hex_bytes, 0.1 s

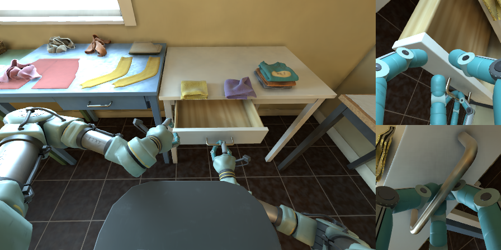R 149 577 391, 0 11 99, 0 99 -11, 0, tips 0 -6 142, 4 4 143, -5 3 143. L -67 460 367, 24 57 79, 16 -82 55, 27, tips 0 21 146, 19 -11 146, -19 -11 147. Base. Head 0 49. Camera 1293, 0 75 66, 100 0 0

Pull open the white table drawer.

7FF8017F4800800800CD5800800800800800800800800800800800800800800800CED800800800800800800800800800800800800800800
